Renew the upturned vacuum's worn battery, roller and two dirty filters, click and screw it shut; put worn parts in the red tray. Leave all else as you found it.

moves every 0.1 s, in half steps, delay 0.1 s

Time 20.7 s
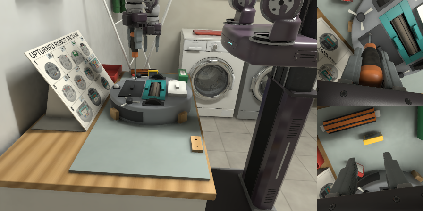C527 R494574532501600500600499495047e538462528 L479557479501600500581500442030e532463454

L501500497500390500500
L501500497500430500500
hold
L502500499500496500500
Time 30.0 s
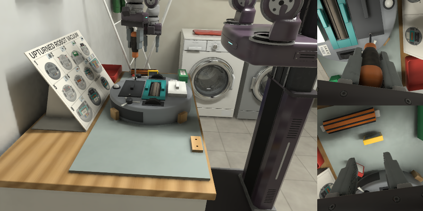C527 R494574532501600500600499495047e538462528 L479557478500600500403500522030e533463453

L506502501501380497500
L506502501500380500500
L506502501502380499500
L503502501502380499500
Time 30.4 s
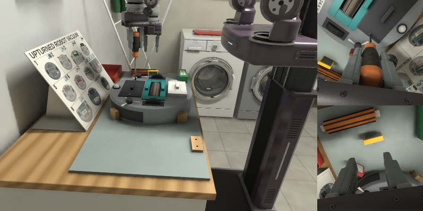C527 R494574532501600500600499495047e538462528 L479556478499600499421499439030e533462454

L501502502502380499500
L501502502502380499500
L503502501502380499500
L502502499503380501500
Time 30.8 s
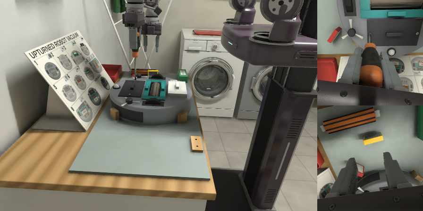C527 R494574532501600500600499495047e538462528 L479556479500600499507499400030e533463454

L500502500503380501500
L500502500502380499500
L499502498502380499500
L501502497503380501500
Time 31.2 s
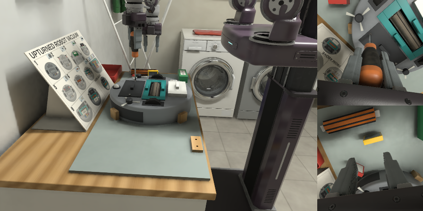C527 R494574532501600500600499495047e538462528 L479556479501600499574499433030e532463454

L501502497501388502500
L502502499500430500500
L502502499500472500500
hold
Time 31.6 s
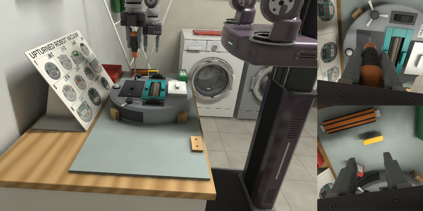C527 R494573532501600500600499495047e538462528 L478556479501600500600499490030e532463454

hold
L502492499
L502486499500508500500
L503486498500548500500
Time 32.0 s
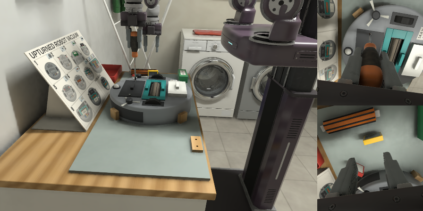C527 R494574532501600500600499495047e538462528 L478555479501600500599499489030e533463454

L504492500500592500500
L504496500500614500500
L504498500500618500500
L506498498500618500500
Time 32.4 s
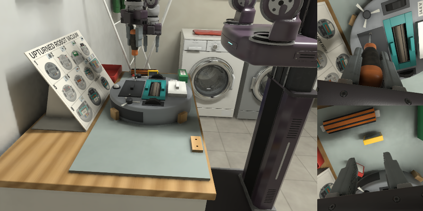C527 R494573532501600500600499495047e538462528 L479555479501600500572500431030e533462454

L506498498500618500500
L505498497500618500500
L503498498500618500500
L502498496498618501500
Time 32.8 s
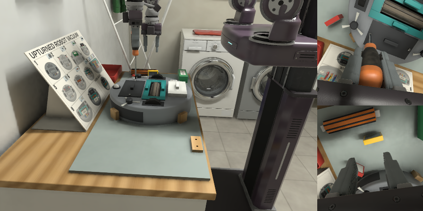C527 R494574532501600500600499495047e538462528 L479555479501600500493500400030e533462453

L502498496498618501500
L502498496500618500500
L502498496500618500500
L502498496500618500500
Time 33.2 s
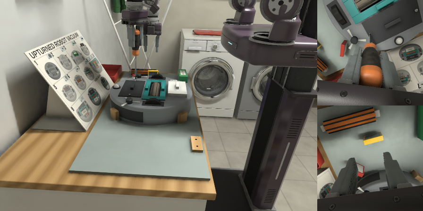C527 R494574532501600500600499495047e538462528 L479555478501600500419500441030e534462453

L502496496500620500500
L500496496501620502500
L500498496501618502500
L501500497498618501500
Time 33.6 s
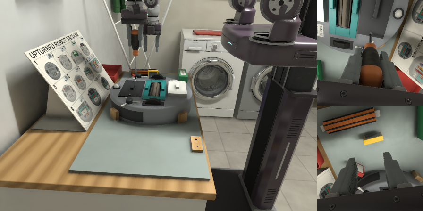C527 R494574532501600500600499495047e538462528 L479554478501600500403501526030e533462453

L499498498498618501500
L500496500500618500500
L500498500500618500500
L500498500501618502500
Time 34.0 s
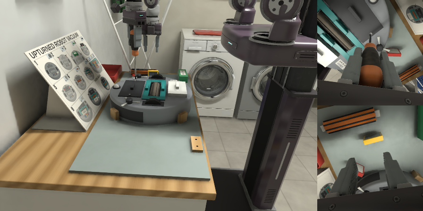C527 R494574532501600500600499495047e538462528 L479555478501600499458501591030e533462453

L500498500501610502500
L502506499500570500500
L502514499500518500500
L503510498500456500500
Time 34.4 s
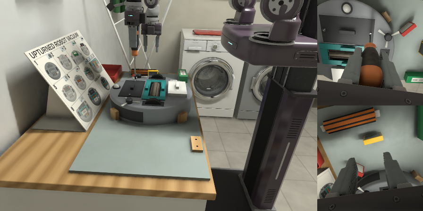C527 R494574532501600500600499495047e538462528 L478556478500600499520500598030e533463453

L504504495500406500500
L505502497500384500500
L505502497500382500500
L505502497500380500500
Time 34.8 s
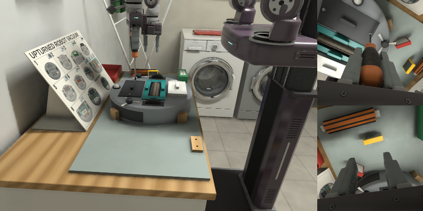C527 R494573532501600500600499495047e538462528 L479556478500600500455500589030e533463453

L505502497501380497500
L504502500501380497500
L506502498499380498500
L507502500500380500500
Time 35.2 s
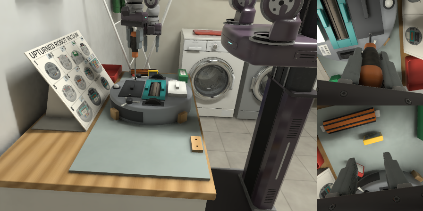C527 R494574532501600500600499495047e538462528 L479556478500600500403500522030e533463453

L504502500502380499500
L503502501501380497500
L503502501501380497500
L504502502502380499500
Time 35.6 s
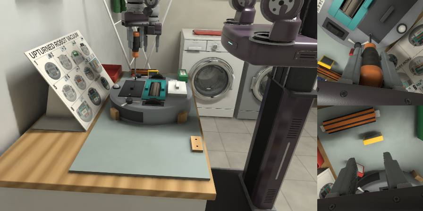C527 R494574532501600500600499495047e538462528 L479556478500600499420500439030e533463454

L503502501502380499500
L503502501502380499500
L503502501502380499500
L503502501502380499500
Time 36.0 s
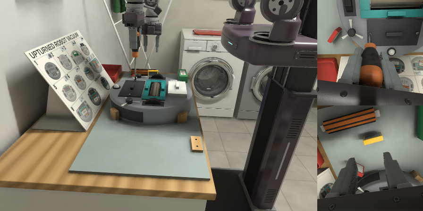C527 R494574532501600500600499495047e538462528 L479556479500600499496499400030e533463454

L500502500502380499500
L500502500502380499500
L502502499501382502500
L502502499501380502500
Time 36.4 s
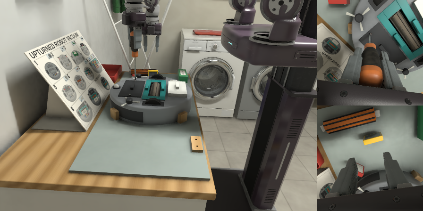C527 R494574532501600500600499495047e538462528 L479556479501600499574499433030e533463454

L501502497501388502500
L501502497502430499500
L501502497500472500500
hold
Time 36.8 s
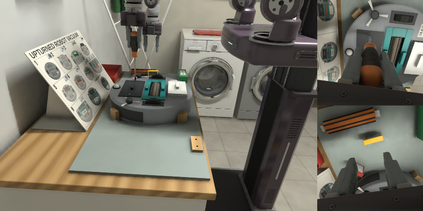C527 R494574532501600500600499495047e538462528 L478556479501600500600499490030e532464454

hold
L503492498
L502486499501508502500
L503486501500550500500
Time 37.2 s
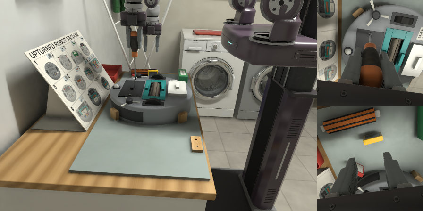C527 R494574532501600500600499495047e538462528 L478555479500600500600500491030e533463454

L504492500500594500500
L506496498500614500500
L506498498500618500500
L504498500500618500500
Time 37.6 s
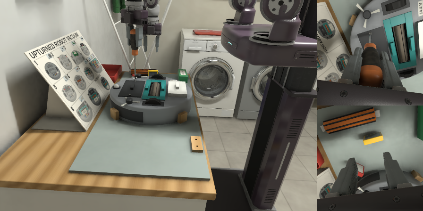C527 R494574532501600500600499495047e538462528 L479554479500600500572500431030e533462453

L503498498500616500500
L503498498500618500500
L505498497498618501500
L504498495498618501500
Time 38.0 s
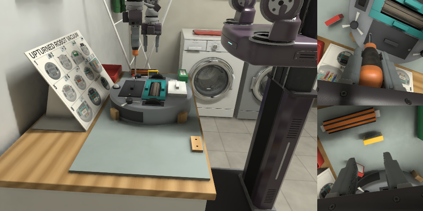C527 R494574532501600500600499495047e538462528 L479555479500600500482500402030e534462453

L502498496500618500500
L502498496500618500500
L502498496498618501500
L502498496498618501500
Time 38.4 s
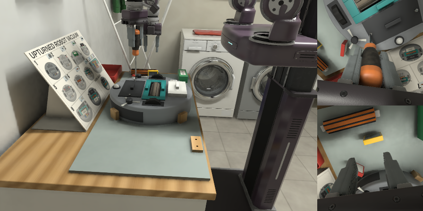C527 R494574532501600500600499495047e538462528 L479555478501600500419500441030e534462453

L502498496500620500500
L500496496500618500500
L500496496500618500500
L501498497500618500500
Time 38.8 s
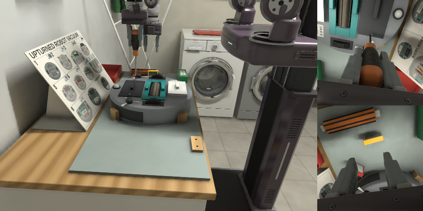C527 R494574532501600500600499495047e538462528 L479554478501600500403501525030e533462453

L499498498501618502500
L500498500501618502500
L500498500501618502500
L500498500500618500500
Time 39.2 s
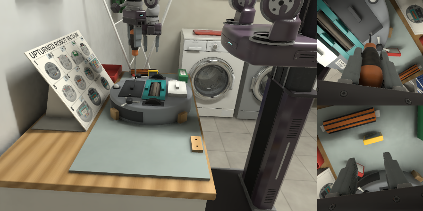C527 R494574532501600500600499495047e538462528 L479554478501600500458500591030e533462453

L500498500500610500500
L502506499500570500500
L502514499501518502500
L503510498501460502500
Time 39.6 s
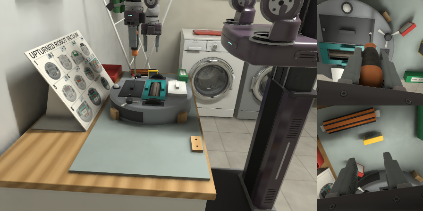C527 R494574532501600500600499495047e538462528 L478556478501600500519500598030e533463453

L505504497500414500500
L505502497500394500500
L505502497499390498500
L503502498501388497500
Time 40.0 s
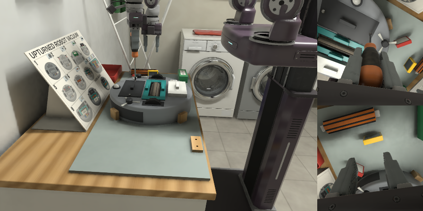C527 R494574532501600500600499495047e538462528 L479556478500600500460500592030e533463453

L505502497501388497500
L506502498499388498500
L506502498499388498500
L506502498501390497500
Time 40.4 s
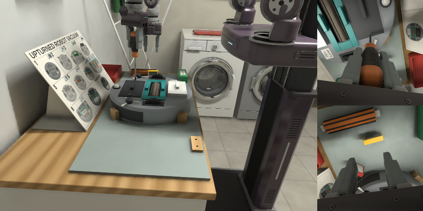C527 R494574532501600500600499495047e538462528 L479556478500600500406500533030e533463453

L504502500502390499500
L504502500501388497500
L506502501501388497500
L506502501502388499500
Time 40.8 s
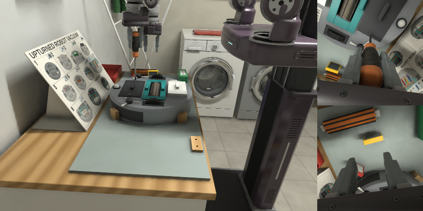C527 R494574532501600500600499495047e538462528 L479556478500600500411500454030e533463453

L504502502502388499500
L503502501502388499500
L503502501502396499500
L503502501502434499500
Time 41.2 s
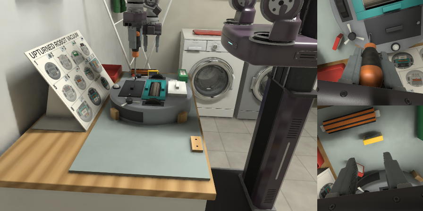C527 R494574532501600500600499495047e538462528 L479556479500600499472499404030e533463454

hold
hold
hold
L502492499
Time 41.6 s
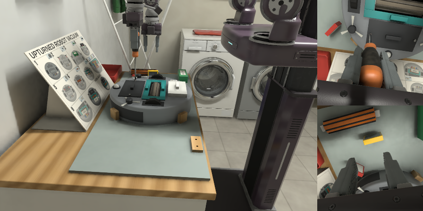C527 R494574532501600500600499495047e538462528 L479556479500600499491499400030e533463454

L503486498502506499500
L503486498502544499500
L503492498500586500500
L503496498498606501500
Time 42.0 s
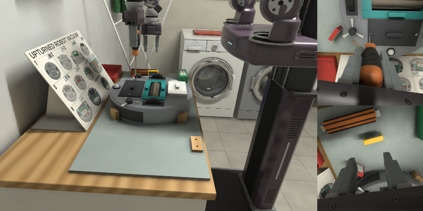C527 R494573532501600500600499495047e538462528 L479554479500600500460500408030e534462453

L502498496498608501500
L502498496500608500500
L502498496500610500500
L502498496498610501500
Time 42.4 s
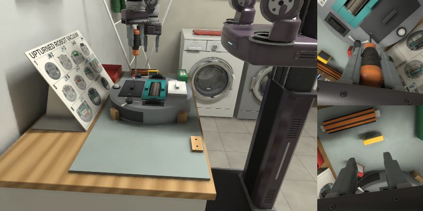C527 R494574532501600500600499495047e538462528 L479554478501600500406501466030e534462453

L501498497498610501500
L501498497500610500500
L500498496500610500500
L500498496501608502500
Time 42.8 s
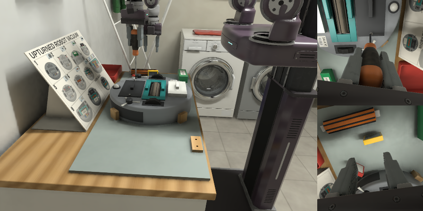C527 R494574532501600500600499495047e538462528 L479554478501600499411501545030e533462453

L499498498501610502500
L500498500500610500500
L500498500498610501500
L500496500500610500500
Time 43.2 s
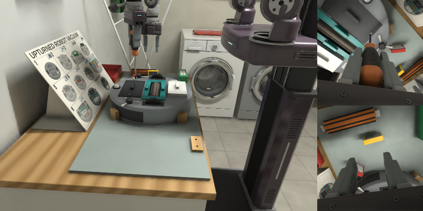C527 R494574532501600500600499495047e538462528 L479555478500600499472501596030e533462453

L500498500500602500500
L502506499501564502500
L503514498501516502500
L503510498500456500500
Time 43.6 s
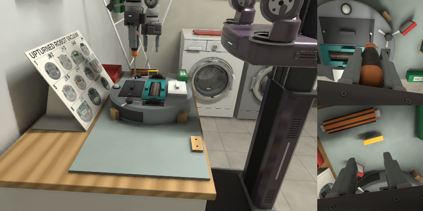C527 R494574532501600500600499495047e538462528 L478556478500600500519500598030e533463453

L502504496500408500500
L505502497500388500500
L505502497500382500500
L503502498499382498500
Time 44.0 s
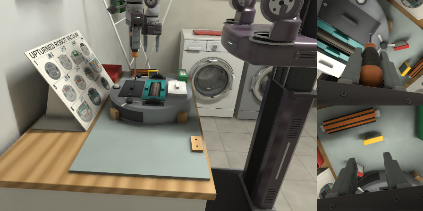C527 R494574532501600500600499495047e538462528 L479556478500600500447500585030e533462453

L503502498501382497500
L506502498499382498500
L506502498500382500500
L506502498502382499500
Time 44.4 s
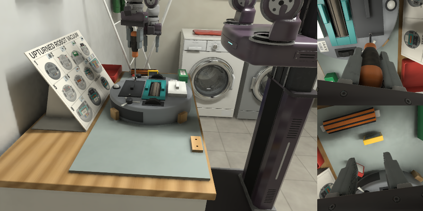C527 R494574532501600500600499495047e538462528 L479556478499600500400499504030e533462453

L504502500501382497500
L504502502501382497500
L504502502501382497500
L503502501502382499500
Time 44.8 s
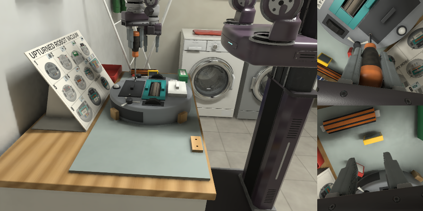C527 R494574532501600500600499495047e538462528 L479556478500600499425499434030e533463454

L503502501502382499500
L503502501502382499500
L503502501502382499500
L503502501502382499500
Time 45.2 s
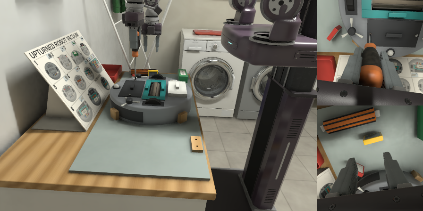C527 R494574532501600500600499495047e538462528 L479556479500600499501499400030e533463454

L500502500502382499500
L500502500502382499500
L500502500500382500500
L502502499500382500500
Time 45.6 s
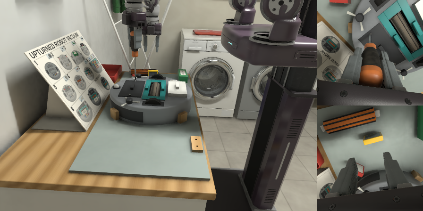C527 R494574532501600500600499495047e538462528 L479556479501600499577499436030e533463454

L501502497501382502500
L501502497501382502500
L501502497500390500500
L501502497500428500500
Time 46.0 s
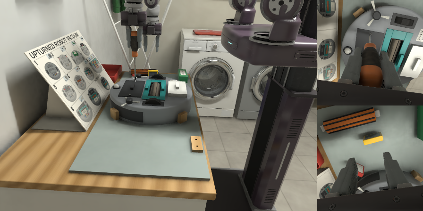C527 R494573532501600500600499495047e538462528 L478556479500600500599500514030e533463454

hold
hold
hold
L503492498500498500500
L502482496500502500500
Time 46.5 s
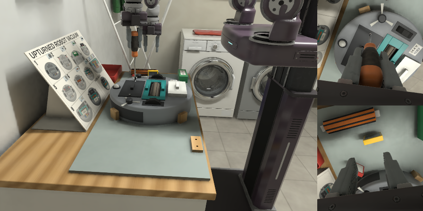C527 R494574532501600500600499495047e538462528 L478556479501600500597500526030e533463454

L501468494500518500500
L502460489500540500500
L503466482500570500500
L503480475500594500500
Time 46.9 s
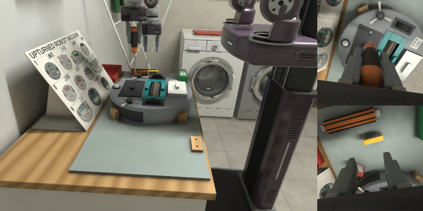C527 R494574532501600500600499495047e538462528 L478550477500600500600500505030e534459452

L502492470500606500500
L502496470500610500500
L502498470498610501500
L502498470498610501500
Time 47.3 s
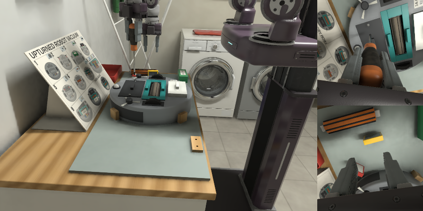C527 R494574532501600500600499495047e538462528 L478548471500600500574500433030e535457448

L502498470500610500500
L502498470500610500500
L502498470498610501500
L503498467498610501500
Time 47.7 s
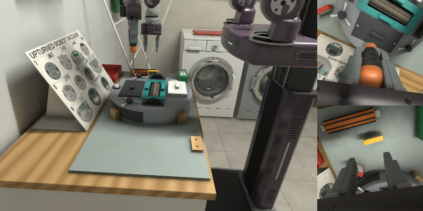C527 R494574532501600500600499495047e538462528 L478548465500600501502501400030e536456445

L501496468498610501500
L501496468498610501500
L501498468498610501500
L501498468498610501500
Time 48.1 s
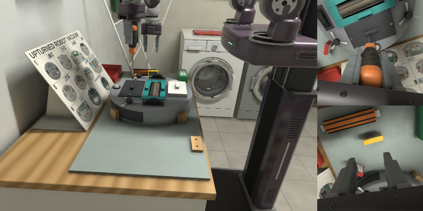C527 R494574532501600500600499495047e538462528 L478548459500600500428500430030e536455442

L498498468497610499500
L498498468497608499500
L498498468500610500500
L499498469500610500500
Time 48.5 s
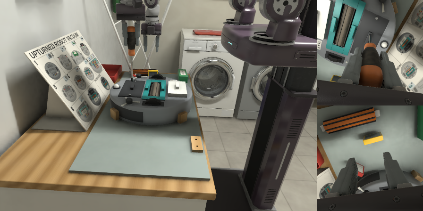C527 R494574532501600500600499495047e538462528 L478548452501600500400501504030e536454439

L498498471498610501500
L498500471498610501500
L498502471500610500500
L499506472500606500500
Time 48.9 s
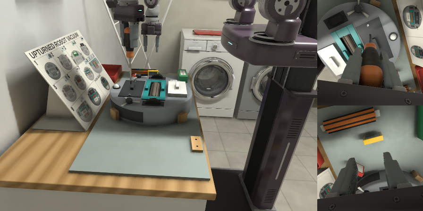C527 R494574532501600500600499495047e538462528 L477548446501600500435501576030e535454436

L499512477500590500500
L498516482501568502500
L499510491501538502500
hold
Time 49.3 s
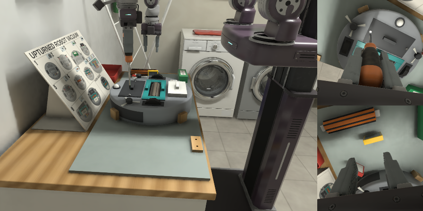C527 R494574532501600500600499495047e538462528 L476552441501600500489500599030e534456434

L504498500498502501500
hold
L502498499500500500500
hold
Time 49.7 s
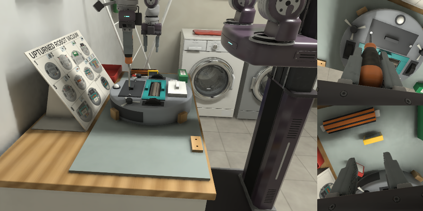C527 R494573532501600500600499495047e538462528 L477552441500600500491500600030e534456434

hold
L502512503
L503524505500502500500
L504526502
